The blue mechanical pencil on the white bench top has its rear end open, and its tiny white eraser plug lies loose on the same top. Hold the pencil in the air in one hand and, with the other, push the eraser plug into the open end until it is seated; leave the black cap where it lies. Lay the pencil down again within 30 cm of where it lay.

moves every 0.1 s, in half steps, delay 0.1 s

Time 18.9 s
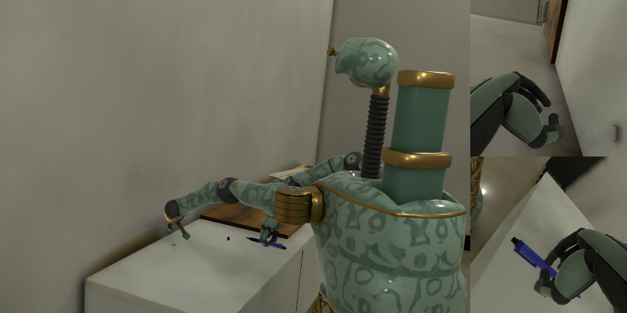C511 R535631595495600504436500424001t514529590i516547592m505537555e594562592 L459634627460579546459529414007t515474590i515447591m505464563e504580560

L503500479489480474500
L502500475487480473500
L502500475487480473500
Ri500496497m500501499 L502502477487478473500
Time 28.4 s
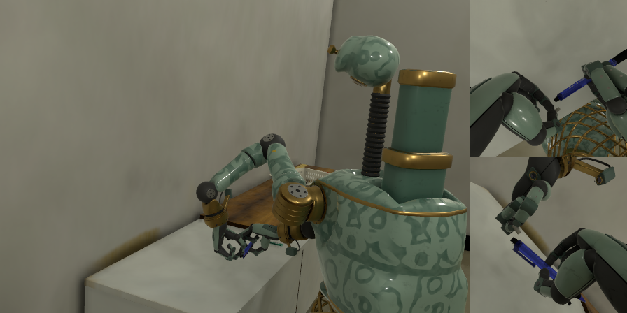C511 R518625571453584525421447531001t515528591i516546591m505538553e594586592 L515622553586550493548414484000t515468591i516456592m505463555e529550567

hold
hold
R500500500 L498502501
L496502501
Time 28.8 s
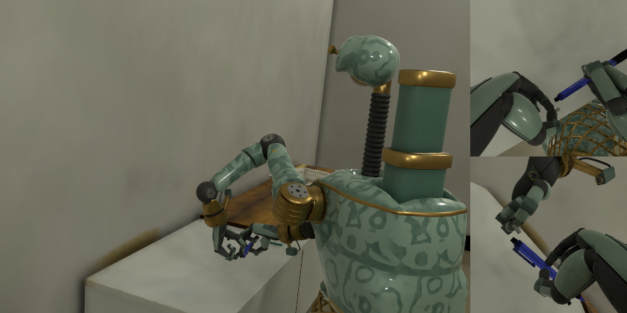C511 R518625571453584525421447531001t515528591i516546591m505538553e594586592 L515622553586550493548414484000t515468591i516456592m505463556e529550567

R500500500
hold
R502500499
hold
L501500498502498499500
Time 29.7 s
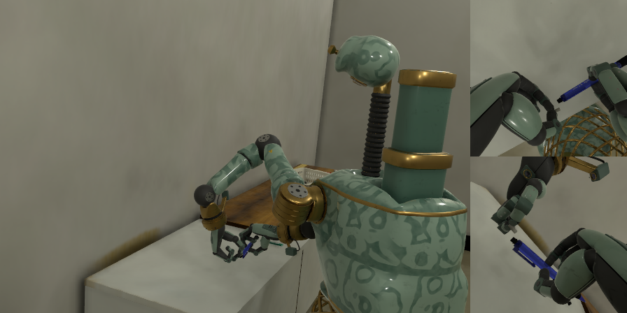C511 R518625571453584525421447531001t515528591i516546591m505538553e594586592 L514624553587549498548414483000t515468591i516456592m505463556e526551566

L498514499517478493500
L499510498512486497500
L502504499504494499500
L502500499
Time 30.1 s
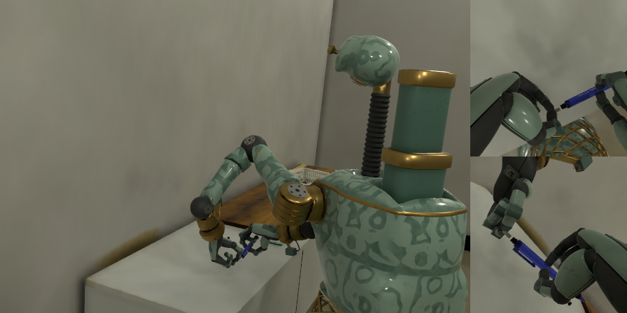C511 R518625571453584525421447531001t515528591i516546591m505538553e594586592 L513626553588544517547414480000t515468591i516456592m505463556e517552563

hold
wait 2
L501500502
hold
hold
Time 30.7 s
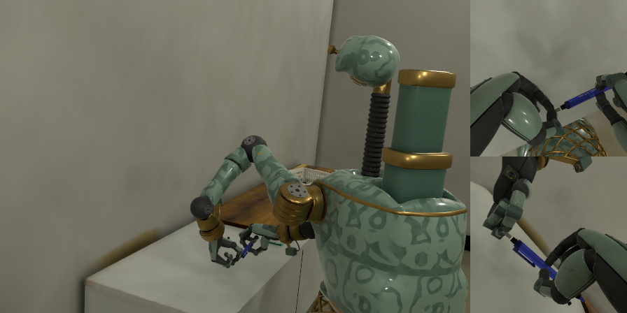C511 R518625571453584525421447531001t515528591i516546591m505538553e594586592 L513627554588544517547414481000t515468591i516456592m505463556e517552563

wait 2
L502498501
L503498503
L503500503
L503500503
hold
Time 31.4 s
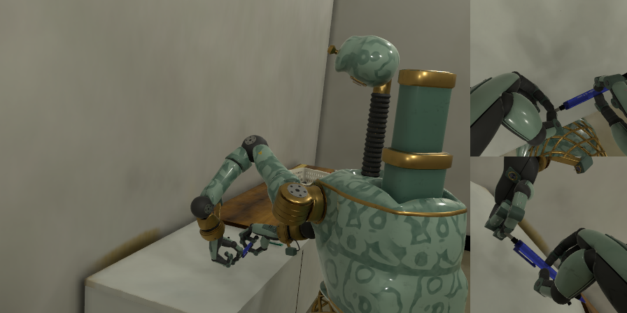C511 R518625571453584525421447531001t515528591i516546591m505538553e595586592 L513626554588544517547414481000t515468590i516456592m505463556e518552564

hold
hold
L501500498
L500500494
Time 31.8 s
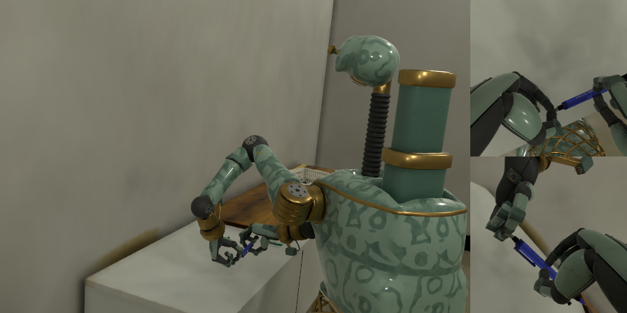C511 R518625571453584525421447531001t515528591i516546591m505538553e595586592 L514626555588544517547414481000t515468590i516456592m505463556e518552564

L498500492
L498500494
hold
hold
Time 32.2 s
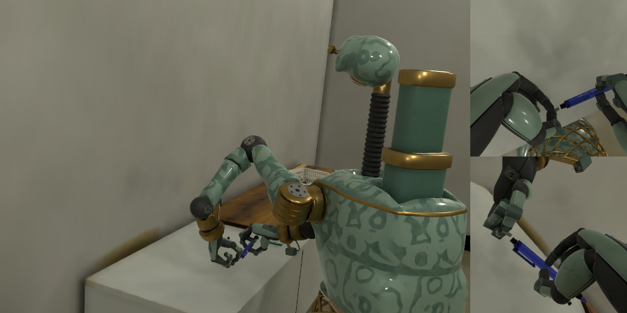C511 R518625571453584525421447531001t515528591i516546591m505538553e594586592 L513627554588544517547414481000t515468590i516456592m505463556e517552563

L499498498497508503500
L500500500491516504500
L500500500487522507500
L500500500487524507500
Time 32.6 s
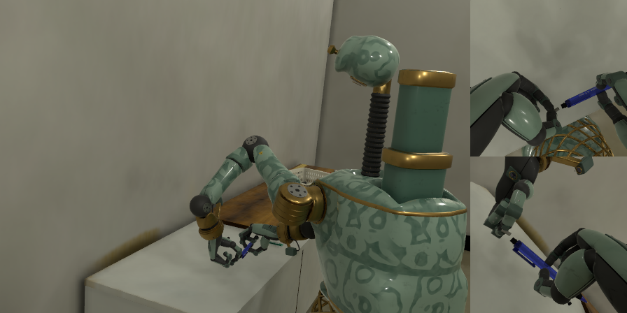C511 R518625571453584525421447531001t515528591i516546591m505538553e594586592 L513626553588545513547414481000t515468590i516456592m505463556e519552564

L500500500491516506500
L501500502497508503500
L502500501
hold
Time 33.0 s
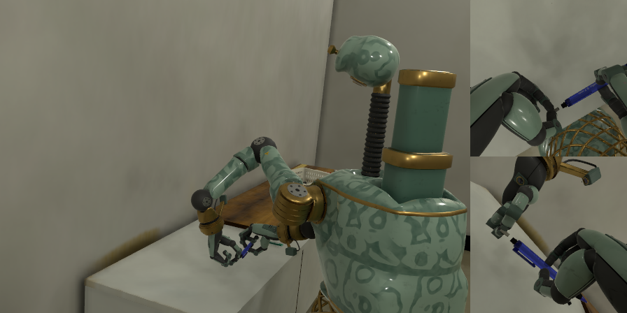C511 R518625571453584525421447531001t515528591i516546591m505538553e594586592 L512627553587550497548414481000t515468590i516456592m505463556e524553566

Rt500507497
hold
hold
L502500499
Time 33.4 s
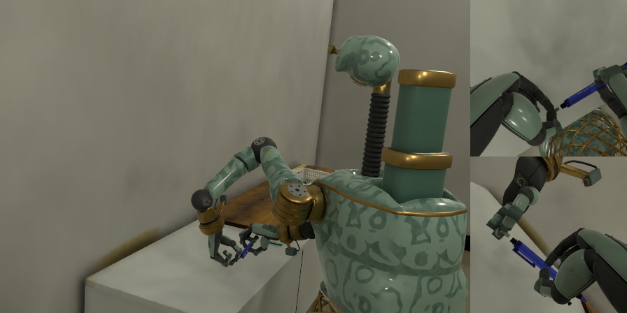C511 R518625571453584525421447531001t515529591i516547591m505538553e594586592 L513627553587549496548414480000t515468590i516456592m505463556e524553566

L502500501
L503500503
hold
hold
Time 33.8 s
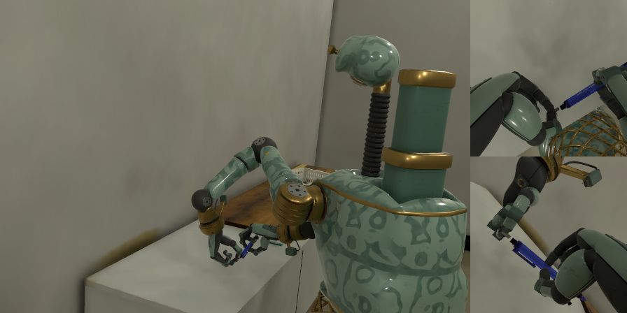C511 R518625571453584525421447531001t514529591i516547591m505538553e594586592 L513627554587549497548414480000t515468590i516456592m505463556e524553566

hold
hold
L504498499
hold
hold
L502500499
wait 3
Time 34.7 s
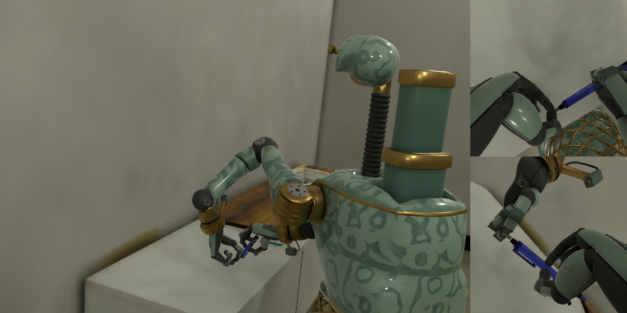C511 R518625571453584525421447531001t514529591i516547591m505538553e594586592 L513627554587549497548414480000t515468590i516456592m505463556e525553566

L502500499
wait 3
L502500499
hold
L502500501
hold
L502500501
L503498503
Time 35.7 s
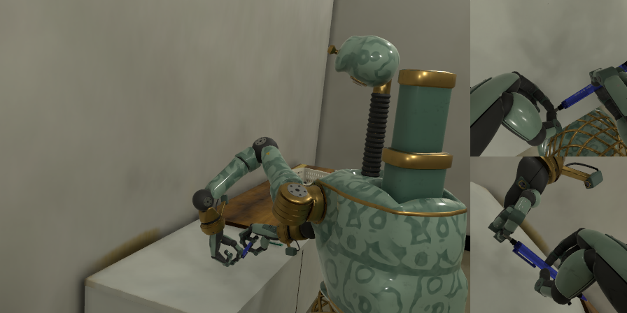C511 R518625571453584525421447531001t514529591i516547591m505538553e594586592 L513627554587549497548414481000t515468590i516456592m505463556e525553567

hold
hold
Lt501496498i501505497m500500499
hold
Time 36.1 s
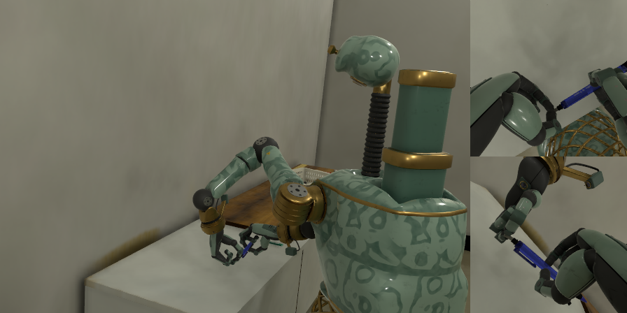C511 R518625571453584525421447531001t514529591i516547591m505538553e595586592 L513627555587549497548414481000t514468590i516456592m505463556e525553567

Lt501495497i501506496m500500498
Lt501497499i501504498
hold
L502498501m500500501
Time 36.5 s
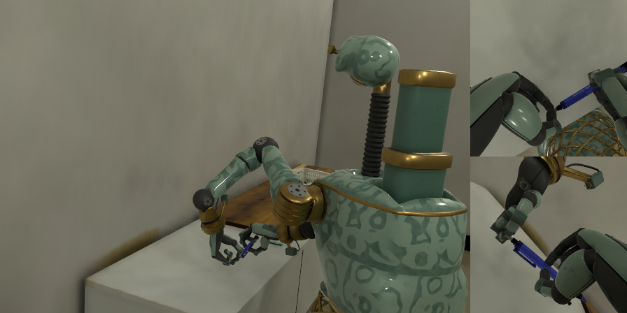C511 R518625571453584525421447531001t514529591i516547591m505538553e594586592 L514627555587549497548414480000t515468590i516456592m505463554e525553567

hold
L502498501
hold
hold
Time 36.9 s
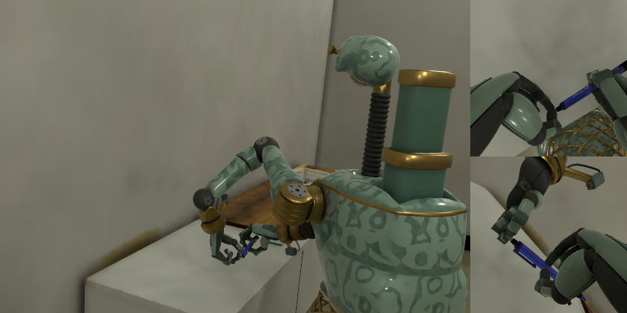C511 R518625571453584525421447531001t514529591i516547591m505538553e595586592 L514627555587549497548414480000t515468591i516456592m505463555e526553567

L502500501
hold
L502500501
Lt500497498i500503498
L502498501t500499499i500501499
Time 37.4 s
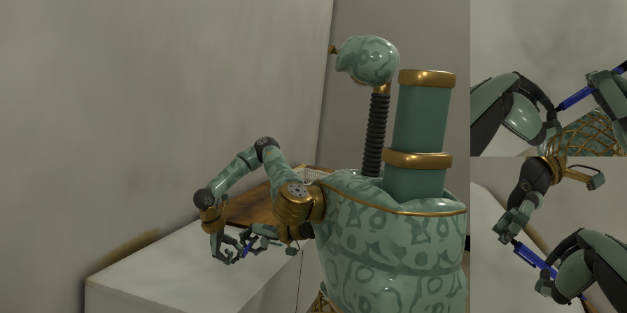C511 R518625571453584525421447531001t514529591i516547591m505538553e595586592 L514627556587549497548414480000t515468591i516456592m505463555e526553567

Lt500501500i500499500
Lt500502500i500498500
Lt500504500i500496500
Lt500504500i499493500m500500502
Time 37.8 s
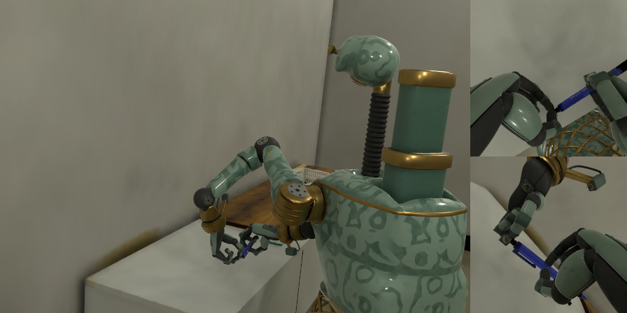C511 R518625571453584525421447531001t514529591i516547591m505538553e594586592 L514626556587549497548414480000t514469591i516455592m505463555e526552567

Lt500502500i499495500m500501504
Lm500500505
L501500498m500500505
L498500494m500501503
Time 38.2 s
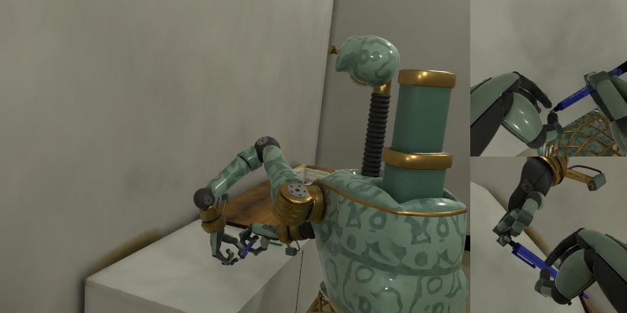C511 R518625571453584525421447531001t514529591i516547591m505538553e594586592 L514626556587549497548414480003t514472590i515449592m505463559e526552567

L497502490m500500502
L499502488504498499500
L500500485510496497500
L501500489513494494500m500500501
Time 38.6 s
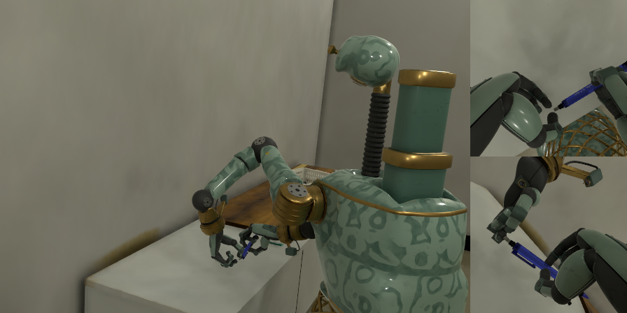C511 R518625571453584525421447531001t514529591i516547591m505538553e594586592 L513627554587549499547414479003t514472590i515449592m505464562e524553566

L500500494513494494500
L501500496508496498500
hold
hold
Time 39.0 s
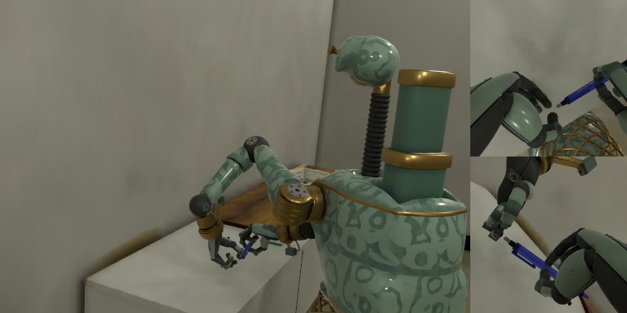C511 R518625571453584525421447531001t514529591i516547591m505538553e594586592 L513627553589546505546415475003t514472591i515449592m505464562e519552564

Lt501496500i501505499
Lt501495500i501506500
Lt500496500
Lt500497500i501505500
Lt499497500i500504499
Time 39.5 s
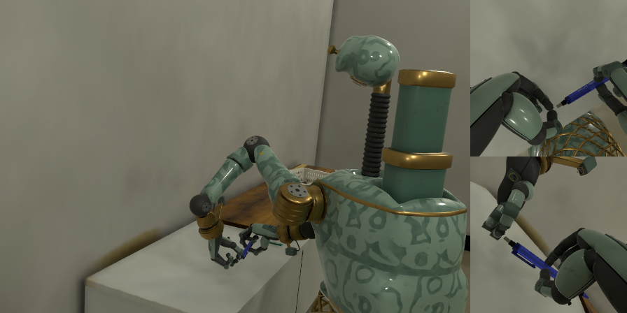C511 R518625571453584525421447531001t514529591i516547591m505538553e594586592 L513627553589546505546415475000t515468591i516454592m505464562e519552564

Lt500497500i500503499
Lt500496500
Lt501499499i501503499m500500499
Lt501498498i501504498m500500498
Lm500500497
L502502501m500500497
L503506503t500498499
